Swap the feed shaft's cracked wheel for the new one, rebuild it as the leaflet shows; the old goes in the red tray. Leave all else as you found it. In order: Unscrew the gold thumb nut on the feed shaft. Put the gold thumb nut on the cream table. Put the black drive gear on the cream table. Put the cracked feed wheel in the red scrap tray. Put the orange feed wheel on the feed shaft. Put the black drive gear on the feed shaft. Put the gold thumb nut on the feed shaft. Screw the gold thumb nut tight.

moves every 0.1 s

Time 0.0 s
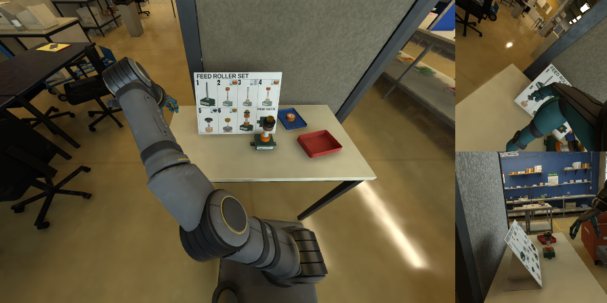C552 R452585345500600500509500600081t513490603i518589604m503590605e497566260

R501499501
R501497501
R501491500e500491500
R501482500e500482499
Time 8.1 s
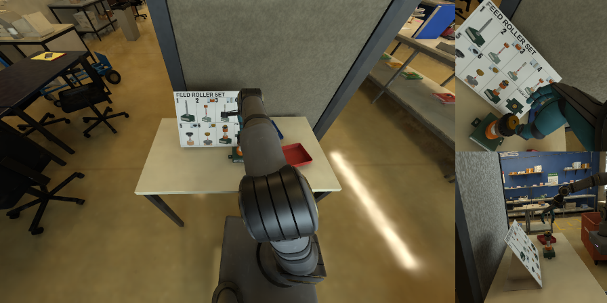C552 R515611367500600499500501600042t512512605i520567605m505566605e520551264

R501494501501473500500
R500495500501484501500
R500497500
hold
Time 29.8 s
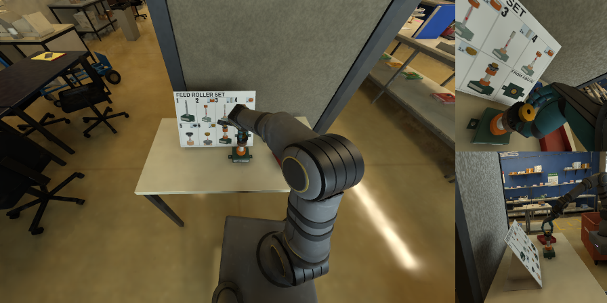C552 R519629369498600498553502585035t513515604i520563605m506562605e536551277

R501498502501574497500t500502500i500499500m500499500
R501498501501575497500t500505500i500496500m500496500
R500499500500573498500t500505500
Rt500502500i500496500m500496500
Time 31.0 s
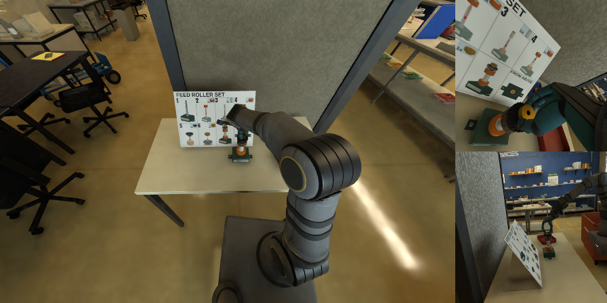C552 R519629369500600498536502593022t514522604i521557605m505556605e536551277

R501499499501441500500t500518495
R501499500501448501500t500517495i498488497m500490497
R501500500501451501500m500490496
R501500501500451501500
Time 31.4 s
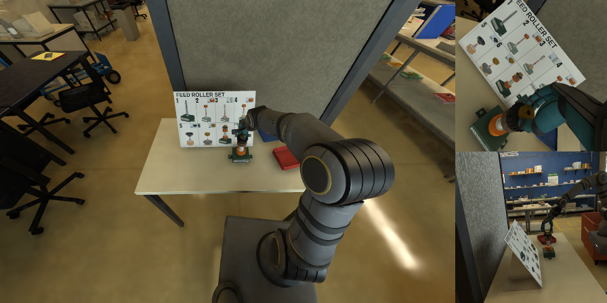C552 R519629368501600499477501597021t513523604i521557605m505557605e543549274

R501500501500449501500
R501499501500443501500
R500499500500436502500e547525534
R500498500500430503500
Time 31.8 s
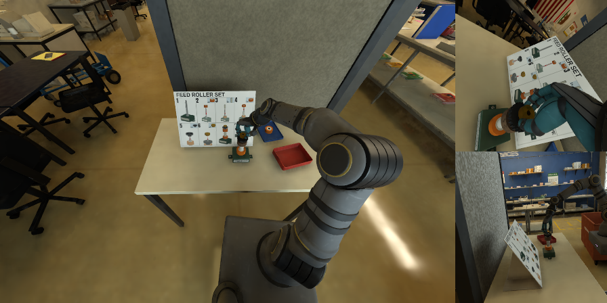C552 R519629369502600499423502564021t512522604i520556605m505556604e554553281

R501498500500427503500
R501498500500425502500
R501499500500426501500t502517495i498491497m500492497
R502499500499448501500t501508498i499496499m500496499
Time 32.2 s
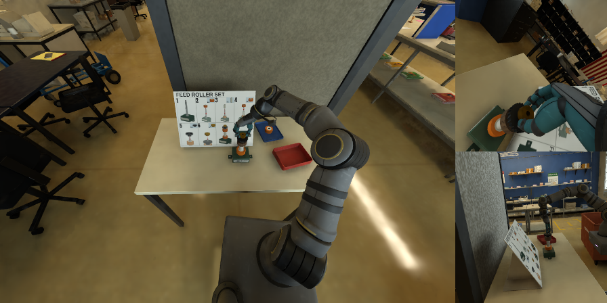C552 R518629369501600501401501487022t513521604i520555605m505555604e563568298

R502499500499480501500t499500500i500501500m500501500
R501499500499517500500t499499500m500501500
R501499499500546500500t499498500i500501500m500502500
R501499499500563500500t499498500i500502500m500502500
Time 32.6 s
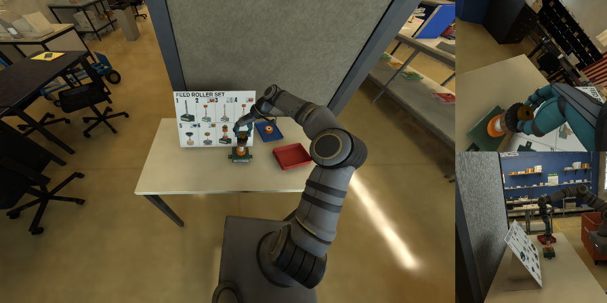C552 R519629369500600500400500494026t512519604i520557605m505557605e563569299

R501500499500571500500t500497500i500504500m500504500
R502500499500574500500t500497500i500505500m500504500
R502501500500575500500
R503500500501570501500t501499500m500502500
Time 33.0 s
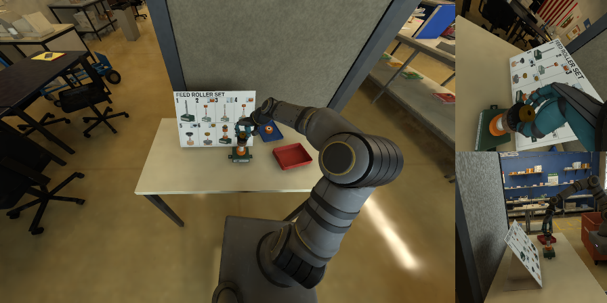C552 R519629369502600498434502575034t512516604i520562605m505561605e556554282

R501498500501562501500
R500497500502555501500
R499497501501552501500
R500497501502552500500e468498493
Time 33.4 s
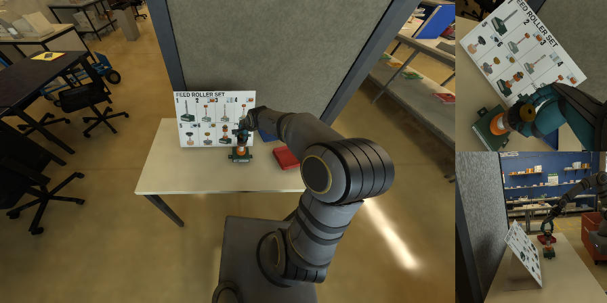C552 R519629368500600498491502600034t513516604i520563605m505562605e543549275

R500497502502554500500
R501497502502560499500
R501497503502567498500
R502497503501572498500
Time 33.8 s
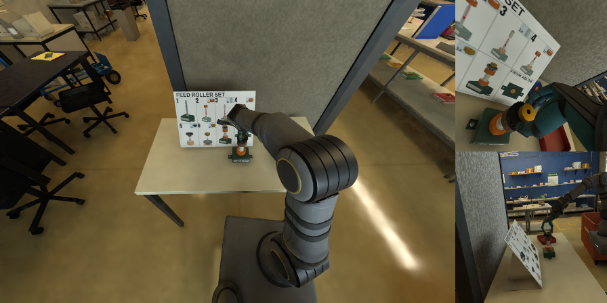C552 R519629369499600498555502584034t513516604i520563605m505562605e534551277

R501498502501574498500t500503500i500497500m500498500
R501499500501575498500t500506500i500495500m500496500
R499499499500572498500i500495500
R499500499500554498500t500502500i500494500m500496500
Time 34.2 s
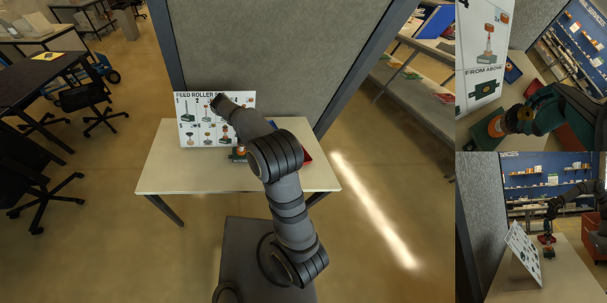C552 R519629369499600500598501517027t512519605i520558605m505559605e524561289

Rt500499500i500495500m500496500
R501500499500513499500m500496500
Rt501505499i499498499m500499500
Rt502514497i499495498m500497498
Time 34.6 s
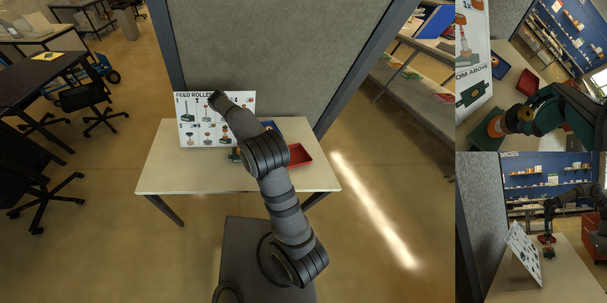C552 R519629369500600500600500499025t512519604i520556605m505556605e521566294

Rt502520495i498491497m500493497
R501499500500496500500t502521494i498489497m500492497
R501499500500488500500m499491497
R501499500500474500500i498489497
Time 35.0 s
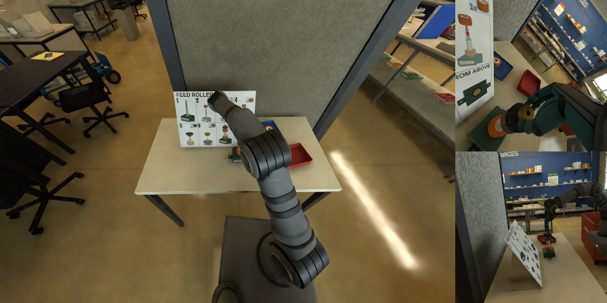C552 R519629369500600500600500506022t513521604i520555605m505555604e521565294

R501499500500455500500
R501499500500440501500t501517495i499490497m500494498
R501499500500430501500t501514497i499492498m501496499
R501499500500427500500t501516496i499491497m501495498
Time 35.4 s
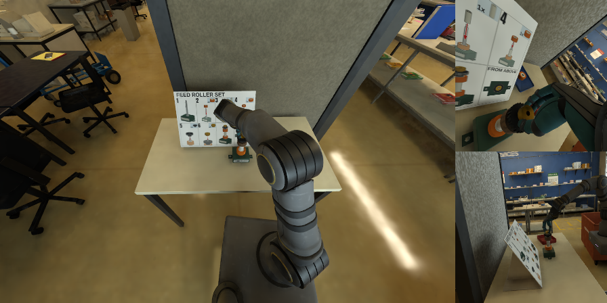C552 R519629369499600500575501566022t512521604i520555605m505555605e527556283

R500499499500426500500t501518495i499490497m500494498
R500500499500430500500t501520494i499489497m500493497
R500500499500438501500
R501499500501445501500i498488496m500492497
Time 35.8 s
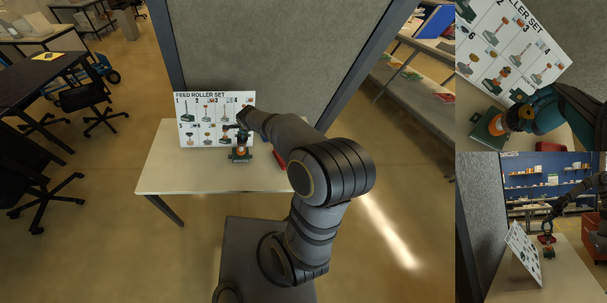C552 R519629369500600498508502600021t512522604i521556606m505556605e537550274

R501500500501450501500i498487496m500491497
R501500500501451500500
R501500501501452501500
R501499501500448501500
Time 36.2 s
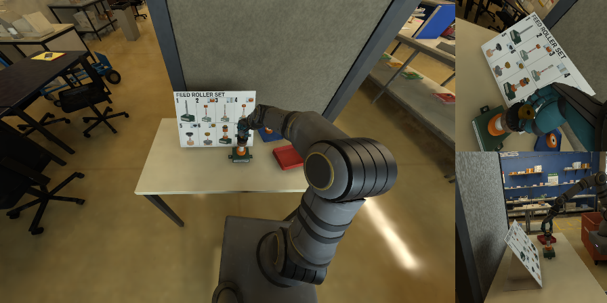C552 R519629369502600500455501589021t511522604i521556605m505556605e545550275

R500499500499441502500
R500499500499433502500
R500499500499428503500
R500499500499426503500
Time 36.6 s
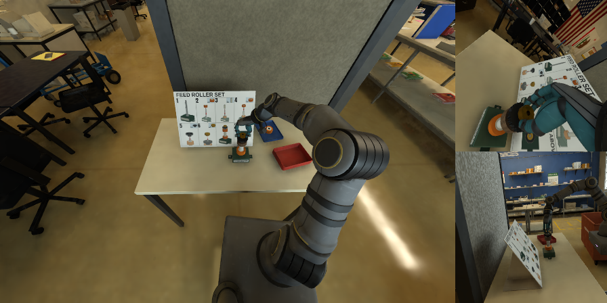C552 R519629369502600500407501536021t511522604i521555605m505556605e555556286

R501499500499425502500
R501499500499437501500t502512497i499493498m500495498
R501500499499467501500t500502500i500499500m500499500
R501499499499502501500t499500500i500501500m500501500
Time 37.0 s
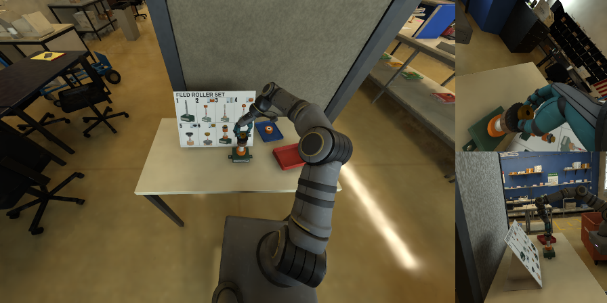C552 R519629369500600500403500476023t512520605i521556606m505556605e558570302

R501499499500535500500t499499500i500502500m500502500
R501499499500557500500t500499500i500502500m500503500
R501500499500569500500t501498500i500503500m500503500
R502500499500574500500t501496500i500506500m500505500
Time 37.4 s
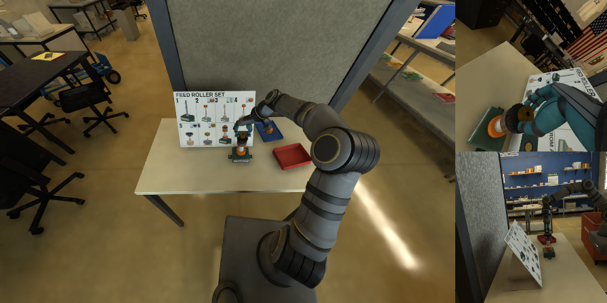C552 R518629369501600500406501535028t511518605i521559606m505559605e558560291

R502500500500575500500t501497500i499505500
R502500500500572500500t501498500
R502499500501564500500
R501497500502556501500t501500500
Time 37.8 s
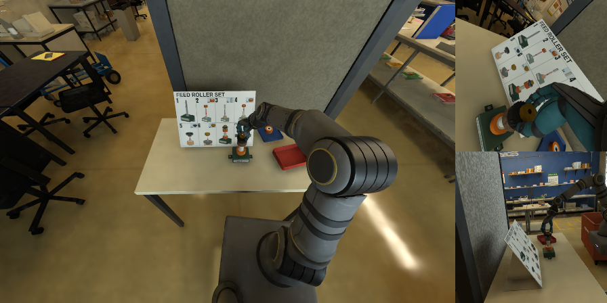C552 R519629368501600498458503591034t512516605i520563606m505563605e547551278

R500497501502551501500
R499497501502550501500e470498490
R499498502501552500500
R500497502501556499500
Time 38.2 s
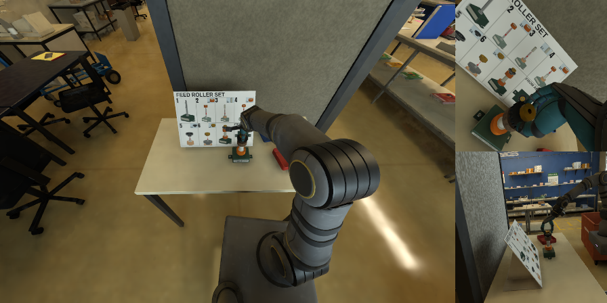C552 R519629368499600498513502599034t512516605i520563606m505563605e538549274

R501497503502563498500
R502497503502569498500
R501498502502573498500
R501498501501575498500t500506500i500494500m500496500
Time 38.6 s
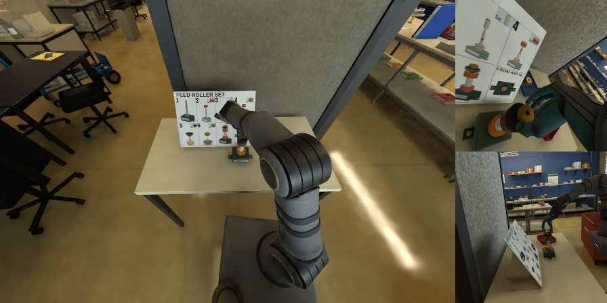C552 R519629369498600499577502563034t512516605i520563606m505563605e528554279

R500499500500575498500
R499500499500561498500i500494500m500496501
R499500499500531498500t501500500i500495500m500496501
R500500500500495499500i500496500m500495500
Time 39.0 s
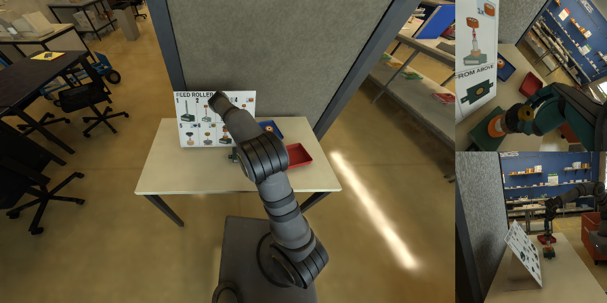C552 R519628369500600500600500510026t512519605i520556606m505558606e519564291

R501499500500463500500t501505499i500498499m500499499
R501499500500442500500t501511497i499496498m500498498
R500499499500431500500t500517496i499494498m500496498
R500499499500427500500t500518495i499492498m500494498
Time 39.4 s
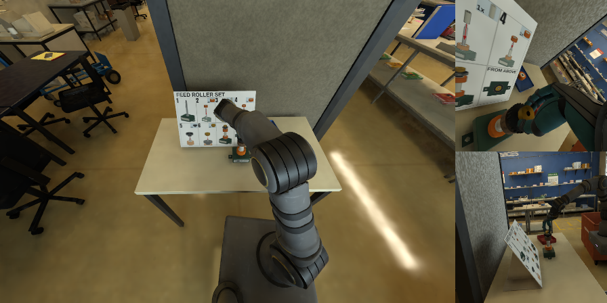C552 R519629369500600500576500565023t513521604i520556605m505556605e525556282

R501499499500426500500t500519495i499491498m500493498
R501499499500429500500t500520494i498490497m500492497
R501499499501437500500i498489497e534490487
R501499500501445500500
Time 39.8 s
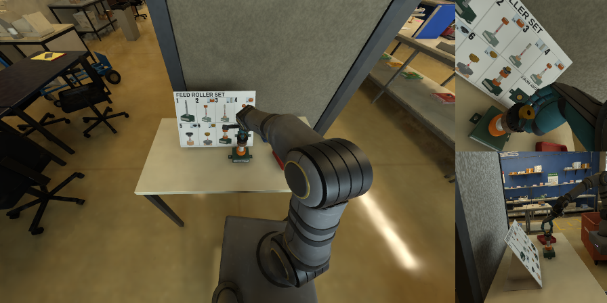C552 R519629369500600499509501600022t512523604i520556605m506557605e536550274

R502499500501450500500
R502499500500451501500
R502499501500451501500
R501499501500447502500
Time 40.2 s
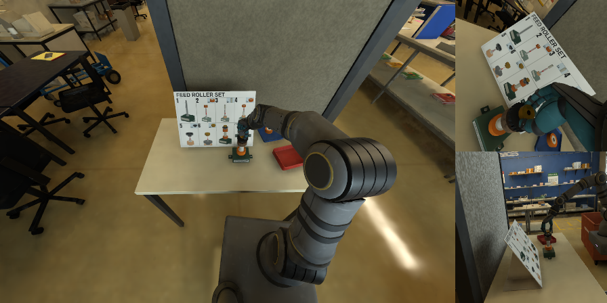C552 R519629369502600499455502589022t512523604i520557605m506557605e545550276

R501499501500440502500e538518531
R501499501500433502500
R501498501500428502500
R501498501500426502500
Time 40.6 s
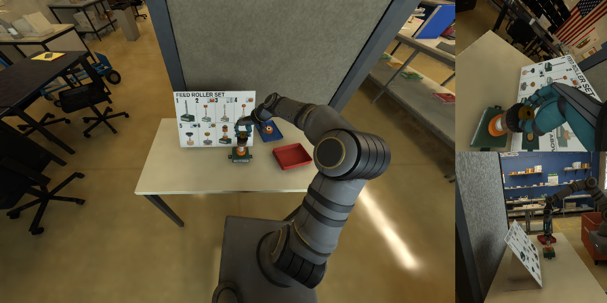C552 R519629369502600500407502536022t511522604i520556605m506557605e556557287

R501499501499425502500
R501499500499437502500t501512497i499494498m500495498
R501499500499466501500t500502500i500499500m500499500
R501499500499502501500t499500500i500501500m500501500
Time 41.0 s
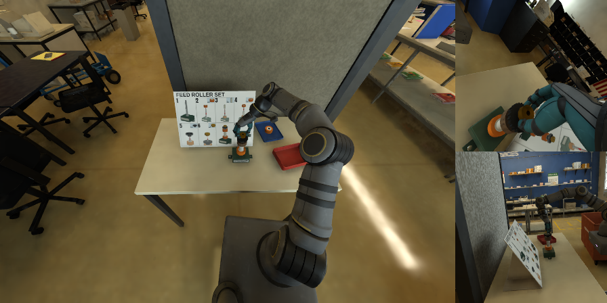C552 R519628369500600500403500476023t512521605i520556605m506557605e559571302

R501499500499535500500t499499500i500502500m500502500
R501499500500557500500t499499500i500502500m500503500
R501499499500568500500t500498500i500503500m500503500
R501500499500573500500t501496499i500505500m500504500
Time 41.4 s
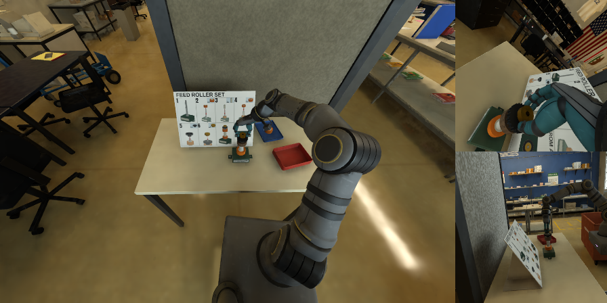C552 R518628369501600500403501525028t510518605i520559606m506560605e559561291

R502500499500575500500t502496499
R502500500500572500500t502498500
R502499500501564501500
R501498500502556501500
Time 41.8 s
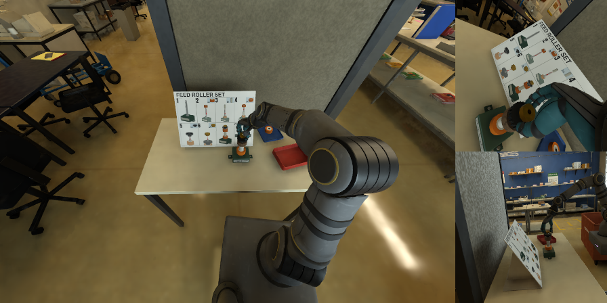C552 R519629369501600498458502591035t513516604i520563606m506562605e548551278

R500497500502551501500
R499497501501550500500e469498490
R499497502501551500500
R500498502501556499500
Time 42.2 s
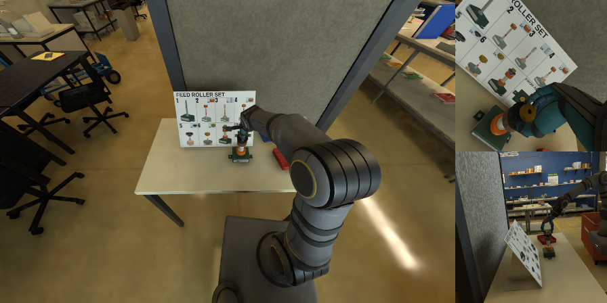C552 R519629368498600498513502599034t513516605i520563606m506562605e538549273

R502498503501563498500
R502498503501570497500
R502498502501573497500
R501498501501575497500t500506500i500494500m500496500
